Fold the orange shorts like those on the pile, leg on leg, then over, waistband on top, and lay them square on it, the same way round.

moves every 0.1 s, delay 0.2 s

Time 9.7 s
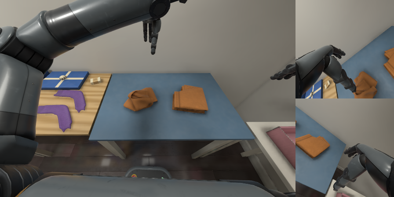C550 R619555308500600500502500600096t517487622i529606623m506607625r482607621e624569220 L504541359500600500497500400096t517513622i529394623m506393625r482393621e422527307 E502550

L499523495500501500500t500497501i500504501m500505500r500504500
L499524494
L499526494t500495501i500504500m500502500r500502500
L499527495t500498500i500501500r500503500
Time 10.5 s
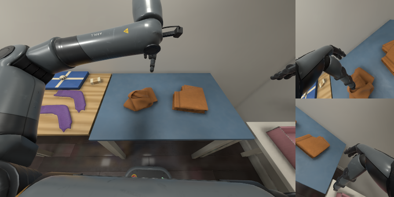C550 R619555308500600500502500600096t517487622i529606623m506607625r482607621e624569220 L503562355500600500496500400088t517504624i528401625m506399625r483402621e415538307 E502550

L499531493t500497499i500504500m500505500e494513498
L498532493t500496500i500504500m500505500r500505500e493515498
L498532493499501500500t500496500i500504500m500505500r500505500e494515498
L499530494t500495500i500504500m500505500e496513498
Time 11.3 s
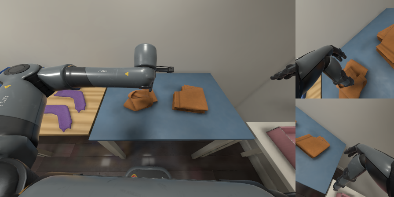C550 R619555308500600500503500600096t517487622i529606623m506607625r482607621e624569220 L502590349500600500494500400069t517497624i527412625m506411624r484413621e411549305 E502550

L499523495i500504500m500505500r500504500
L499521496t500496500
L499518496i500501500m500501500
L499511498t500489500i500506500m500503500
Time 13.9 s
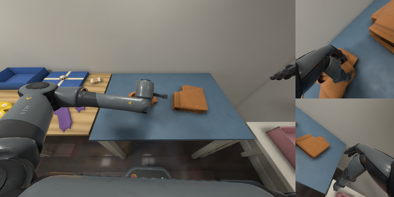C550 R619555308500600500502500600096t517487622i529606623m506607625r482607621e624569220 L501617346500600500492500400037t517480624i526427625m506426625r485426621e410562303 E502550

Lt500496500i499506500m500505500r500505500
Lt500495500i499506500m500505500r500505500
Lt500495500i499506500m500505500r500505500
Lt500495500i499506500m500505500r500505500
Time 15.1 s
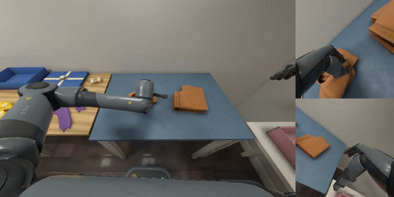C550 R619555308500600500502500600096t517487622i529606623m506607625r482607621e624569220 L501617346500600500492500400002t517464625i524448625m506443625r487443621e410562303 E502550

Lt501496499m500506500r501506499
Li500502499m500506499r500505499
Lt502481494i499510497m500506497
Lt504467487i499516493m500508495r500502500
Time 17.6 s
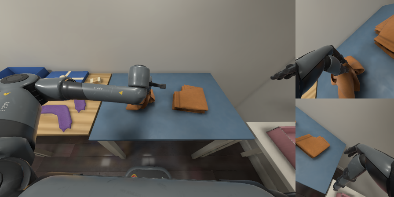C550 R619555308500600500502500600096t517487622i529606623m506607625r482607621e624569220 L498596347501600507489507401000t515462625i524449625m506448626r487452621e404552301 E502550

L492477501504504499500
L491476501505504499500
L491476502505504499500
L491476502504504499500e487486490
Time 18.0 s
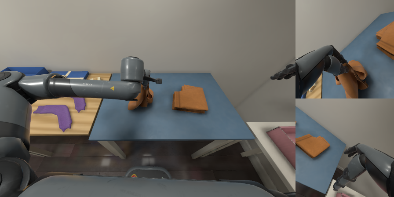C550 R619555308500600500502500600096t517487622i529606623m506607625r482607621e624569220 L495586347503599514483514402000t515461625i524449625m506448626r487452621e399548297 E502550

L491476503504504499500
L490476503505504499500
L490476503505504499500
L491474503505504499500
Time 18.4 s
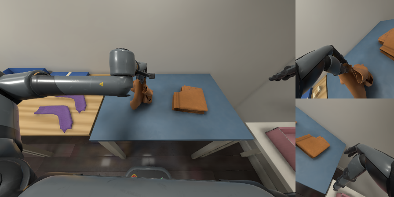C550 R619556308500600500502500600096t517487622i529606623m506607625r482607621e623570220 L491577349506598520477521405000t515461625i524449625m506448626r487452621e394544293 E502550

L492474502505505499500
L493474502505505499500
L495475502505504499500
L496475502505504498500
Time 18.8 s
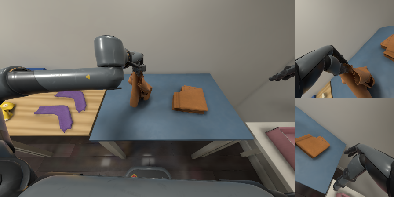C550 R619556308500600500502500600096t517487622i529606623m506607625r482607621e624570220 L487564350509596528470529409000t515461625i524449625m506448626r487452621e389540287 E502550

L496475501505503498500
L497474501505503498500e495490490
L498475501505503498500e495490490
L497475501505503498500
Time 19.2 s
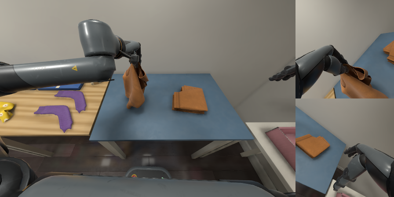C550 R619556308500600500502500600096t517487622i529606623m506607625r482607621e624570220 L486554351513593533467536413000t515461625i524449625m506448626r487452621e387535283 E502550

L497475501505503498500
L497476501505503498500
L497477501505503498500
L498478501504503498500
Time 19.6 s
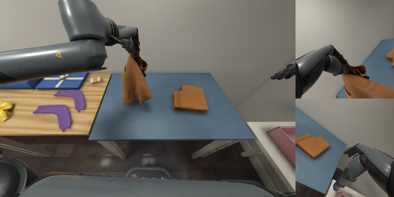C550 R619555308500600500502500600096t517487622i529606623m506607625r482607621e624569220 L485543352517590540464543417000t515461625i524449625m506448626r487452621e385532279 E502550

L498478501504503498500
L498479501504502498500
L498480500504502498500
L499480500504503498500
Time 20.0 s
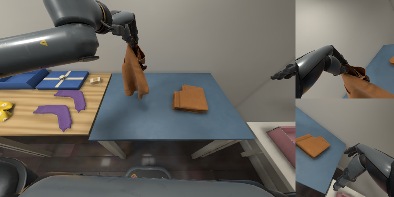C550 R619555308500600500502500600096t517487622i529606623m506607625r482607621e624569220 L484533352522587544463549421000t515461625i524449625m506448626r487452621e384530277 E502550

L499482500504502498500
L499483500504502498500
L499484500503502499500
L499485500503502499500e500495497
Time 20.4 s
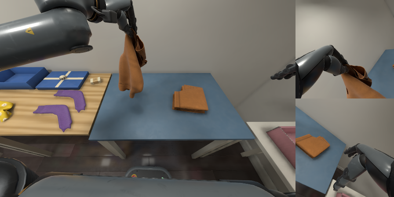C550 R619555308500600500502500600096t517487622i529606623m506607625r482607621e624569220 L484525352526584548461555426000t515461625i524449625m506448626r487452621e383529275 E502550

L500486500503502499500e499494496
L500491500e499497498
hold
hold
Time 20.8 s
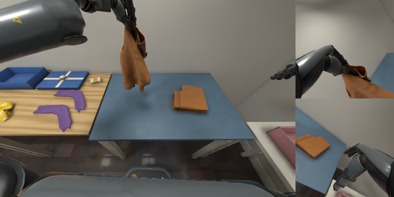C550 R619555308500600500502500600096t517487622i529606623m506607625r482607621e624569220 L484520353528582551460558429000t515461625i524449625m506448626r487452621e383527274 E502550

hold
hold
hold
hold
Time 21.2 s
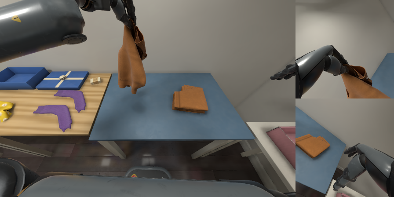C550 R619555308500600500502500600096t517487622i529606623m506607625r482607621e624569220 L484520353528582551460558429000t515461625i524449625m506448626r487452621e383527274 E502550

hold
hold
hold
hold
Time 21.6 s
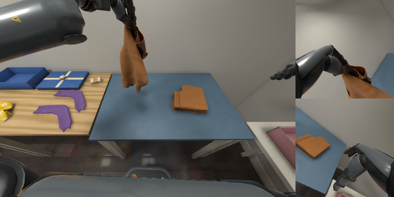C550 R619555308500600500502500600096t517487622i529606623m506607625r482607621e624569220 L484520353528582551460558429000t515461625i524449625m506448626r487452621e383527274 E502550

hold
hold
hold
hold
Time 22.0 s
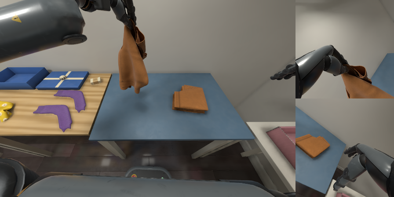C550 R619555308500600500502500600096t517487622i529606623m506607625r482607621e624569220 L484520353528582551460558429000t515461625i524449625m506448626r487452621e383527274 E502550

hold
hold
hold
hold
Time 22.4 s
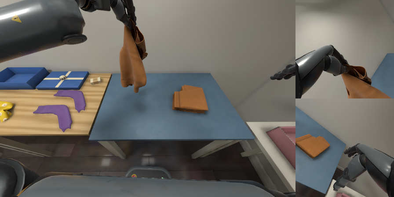C550 R619555308500600500502500600096t517487622i529606623m506607625r482607621e624569220 L484520353528582551460558429000t515461625i524449625m506448626r487452621e383527274 E502550

hold
hold
hold
hold
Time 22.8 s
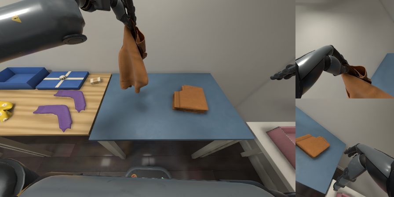C550 R619555308500600500502500600096t517487622i529606623m506607625r482607621e624569220 L484520353528582551460558429000t515461625i524449625m506448626r487452621e383527274 E502550

hold
hold
hold
hold
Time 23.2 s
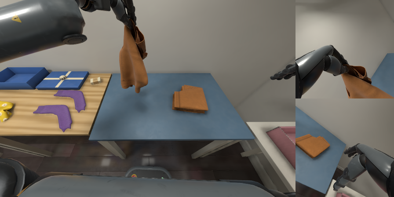C550 R619555308500600500502500600096t517487622i529606623m506607625r482607621e624569220 L484520353528582551460558429000t515461625i524449625m506448626r487452621e383527274 E502550

hold
hold
hold
hold
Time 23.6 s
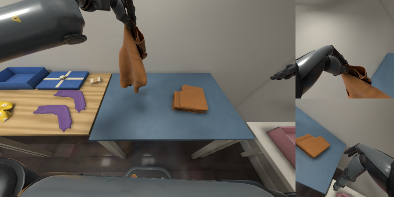C550 R619555308500600500502500600096t517487622i529606623m506607625r482607621e624569220 L484520353528582551460558429000t515461625i524449625m506448626r487452621e383527274 E502550

hold
hold
hold
hold
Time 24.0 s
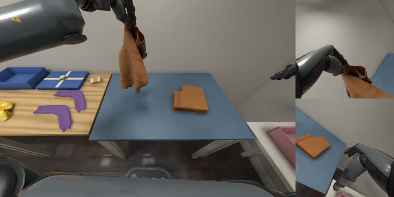C550 R619555308500600500502500600096t517487622i529606623m506607625r482607621e624569220 L484520353528582551460558429000t515461625i524449625m506448626r487452621e383527274 E502550

hold
hold
hold
hold
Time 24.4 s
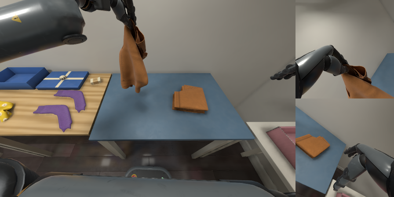C550 R619555308500600500502500600096t517487622i529606623m506607625r482607621e624569220 L484520353528582551460558429000t515461625i524449625m506448626r487452621e383527274 E502550

hold
hold
hold
R494501504500500502500t500501500i500499500m500499500r500499500
R488502509500500505500m500498500r500498500
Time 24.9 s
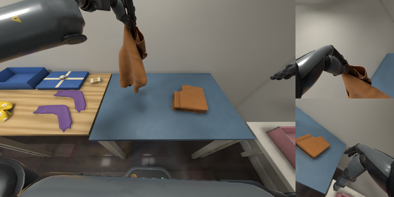C550 R619555308500600500502500600096t517487622i529606623m506607625r482607621e624569220 L484520353528582551460558429000t515461625i524449625m506448626r487452621e383527274 E502550

R484503511500499506500t500505502i500497501
R483503512500499507500t500502501i500499501m500498500r500498500
R482503513501500508500
R481504513501500508500t500501500i500498501m500497500r500498500
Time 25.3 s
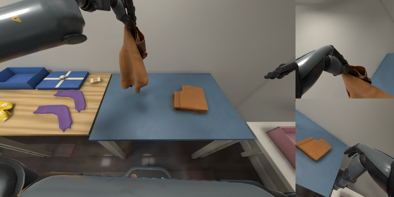C550 R613556312493600499502501600096t517490623i529604624m506605625r482605621e624568222 L484520353528582551460558429000t515461625i524449625m506448626r487452621e383527274 E502550

R480504513500499508500m500498500
R479505514500499509500t500502501i500499500m500497500r500498500
R478505515501500509500t500504501i500499500m500499500r500498500
R476506516501500509500t500509502i500496501m500498500r500497500
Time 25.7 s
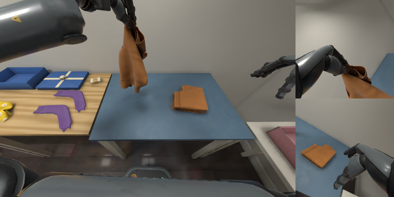C550 R604558317481598499501501600095t517491623i529602625m506603625r482603621e625568225 L484520353528582551460558429000t515461625i524450625m506448626r487452621e383527274 E502550

R476506516500499510500t500501500i500499500m500499500
R475506516500499511500t500506501i500496501m500497500r500497500
R474507516501500511500t500496499i500500499
R474507516501500510500t500499499i500497499m500495500r500496500e500500507
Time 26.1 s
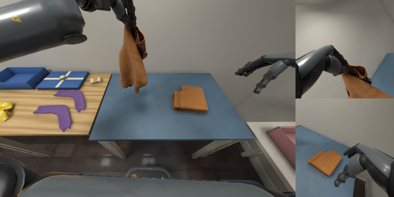C550 R593560324467594499500501600087t517496624i528599625m506601624r483600621e625567229 L484520353528582551460558429000t515461625i524450625m506448626r487452621e383527274 E502550

R474507517501499511500t500498499e501497506
R473508517501499511500i500497500m500496500r500497500e500500508
R472509516501500511500t500503499r500498500
R472508516501500511500t500506501i500495501m500498500r500497500
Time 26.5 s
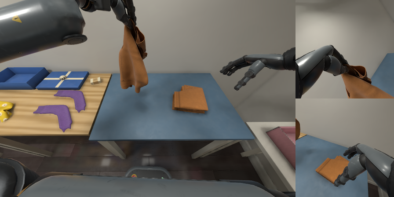C550 R581563332452588499499501600083t517496624i528596625m506596624r483596621e626567233 L484520353528582551460558429000t515461625i524450625m506448626r487452621e383527275 E502550

R472509516500500512500t500502500i500498500m500498500r500498500
R472509516500500512500t500504501r500497500
R473509515501501512500t500512500i500495500m500496500
R473509514501501512500t500503500i500498500r500497500
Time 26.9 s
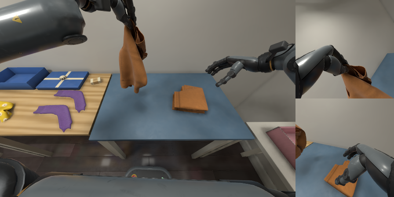C550 R568567339438579498498501600077t517500624i528592625m506594624r483593621e625569238 L484520353528582551460558429000t515461625i524450625m506448626r487452621e383527274 E502550

R473510514500500511500t500504500i500497500
R473510514500500511500t500509500i499493500m500494500r500497500
R474510514501501511500t500499500i500501500m500499500
R475509513501501510500t500504500i500498500m500498500r500498500
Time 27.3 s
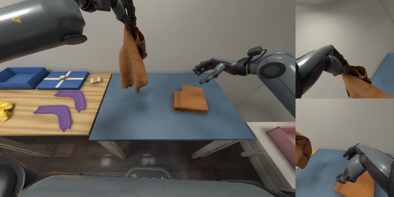C550 R555571346425566498498501600065t517507624i527588625m506589624r484590621e623573243 L484520353528582551460558429000t515461625i524450625m506448626r487452621e383527274 E502550

R476509511500500510500t500495499i500502499
R477509511500500510500t500498499i500499499m500499500r500498500
R478509511500500509500t500500499m500498500
R478509510500501508500t499500500i500499500r500498500
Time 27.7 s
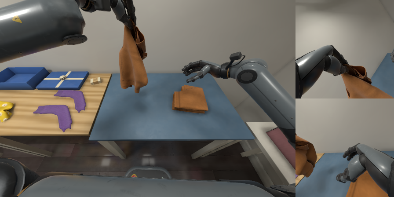C550 R545574350416555498498500600062t517508624i527587625m506588625r484588621e619580249 L484520353528582551460558429000t515461625i524450625m506448626r487452621e383527274 E502550

R480508509500501508500
R481507508500500508500t500501500i500498500r500498500
R483507507501500507500t500501500m500499500e492510507
R485506506501501506500
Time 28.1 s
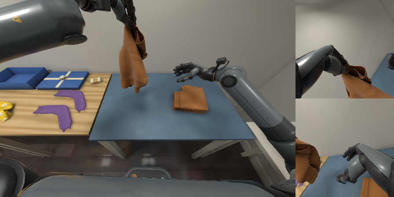C550 R536577355410544498498501600062t516508624i527586624m506586625r484586621e615586253 L484520353528582551460558429000t515461625i524450625m506448626r487452621e383527274 E502550

R491504504
R497501501500500501500
L500499499
hold
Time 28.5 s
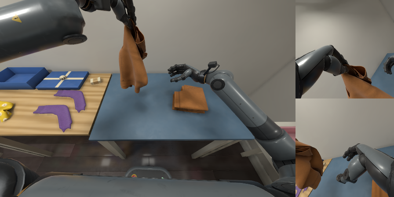C550 R530579357407538499499500600060t517509624i527585624m506585625r484585621e613588254 L484520353528582551460558429000t515461625i524450625m506448626r487452621e383527274 E502550

hold
hold
hold
R496500500500500502500t500501500i500498500r500499500 L500496500
R492499501500500504500t500502500m500498500r500498500 L500492500
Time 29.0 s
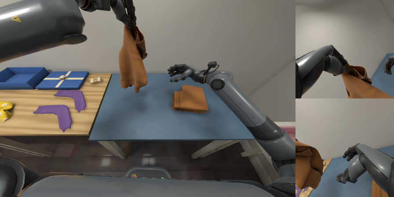C550 R530579357407538499499500600060t517509624i527585624m506585625r484585621e613588254 L484520353528582551460558429000t515461625i524450625m506448626r487452621e383527274 E502550

R490499501500500505500t500504500i500497500m500499500 L500489500
R488499501500500506500t500502500m500498500r500498500 L500489499
R487500501500500506500t500503500i500497500 L500488499
R487500501500500507500t500508500i500495501m500497500r500498500 L500487500
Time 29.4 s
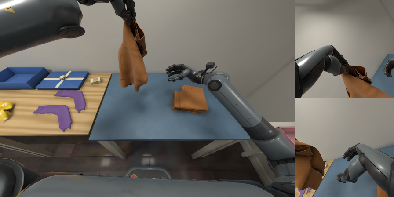C550 R526578357405531499499500600055t517511624i527582624m506584625r484583621e610591255 L484516353528582551460558429000t515461625i524450625m506448626r487452621e384526275 E502550

R486500501500500507500t500501500i500499500m500499500r500498500 L500486500
R485500501500500507500t500506500i500496500m500498500r500497500 L500486500
R485499501500500508500t500498500i500501500m500497500 L500485500
R484500501500500508500t500501500i500499500r500498500 L500484500
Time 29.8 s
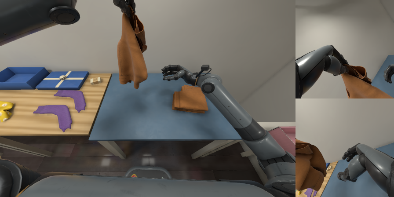C550 R520578358402521498498500600049t517515624i526579625m506582625r484581621e606596257 L484511353528582550460558429000t515461625i524450625m506448626r487452621e385525277 E502550

R484500502500500508500t500501500i500499500m500499500r500498500 L500484500
R484499502500500508500t501507500i500495500m500499500r500497500 L500484500
R483499501499500508500t500501500i500499500 L500484500
R483499501499500508500t500506499i500497499m500497499r500497500 L500484500
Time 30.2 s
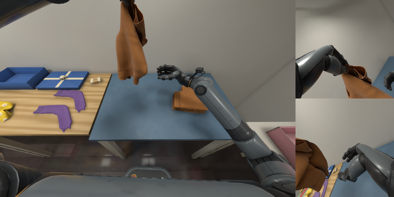C550 R513577359400509498498500600044t517517624i526577625m506580625r485578621e601600258 L484504353528582550460558429000t515461625i524450625m506448626r487452621e387523279 E502550

R484500501500501508500t500499500i500499500m500498500 L500485500
R485500501500501508500t500502500m500499500r500498500 L501485500500500500500
R485499501500500508500t500507499i500496500m500498500 L500486500
R485499501500500507500t499500500i500499500m500496500r500498500 L500486499
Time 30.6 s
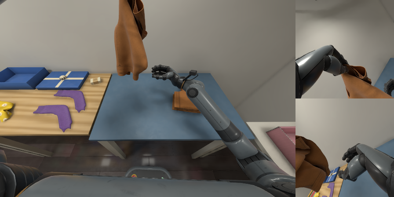C550 R506576359400497499499500600040t517520623i526575624m506578624r485576621e595605259 L484497353528582550460558429000t515461625i524450625m506448626r487452621e389521281 E502550

R487500501500500506500t500503500i500498500m500498500 L500487500
R488500501500500506500t500497500m500499500r500498500 L500488500e504493501
R489499501500500505500t501500500 L500489500
R491499500500500504500t500498500m500498500 L500491499
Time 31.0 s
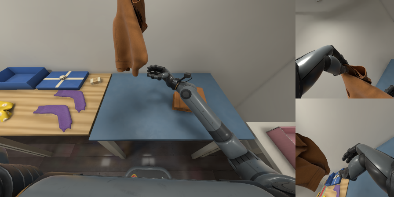C550 R500576360401487499499500600034t517523623i526572624m506575624r485574621e589608260 L484492353528582550460558429000t515461625i524450625m506448626r487452621e391518282 E502550

R495500500500500503500
Rm500498500
R500500500
hold
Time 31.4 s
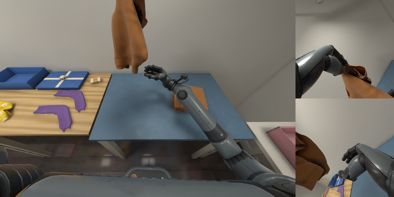C550 R498576360402482499498500600035t517521623i526572624m506573624r485573621e587609260 L484490353528582550460558429000t515461625i524450625m506448626r487452621e392517282 E502550

L500499500
hold
hold
hold
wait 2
